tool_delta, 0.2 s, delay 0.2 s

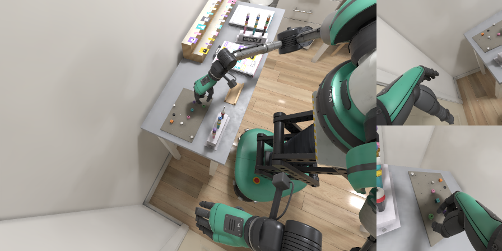R 7 693 421, 2 100 -9, -95 -1 -30, 12, tips 15 28 124, 15 66 126, 6 43 74, -10 40 66, -21 39 59. L 42 521 -37, 0 100 0, 98 0 -22, 96, tips 15 12 123, 21 -106 124, 4 -106 125, -13 -107 122, -28 -104 102. Base. Camera 1537, -9 92 39, 100 10 0

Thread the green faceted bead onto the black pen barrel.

R507503512500500500501t500499500i500500500m500500500r500500499l500500500 L500500500 B500500500
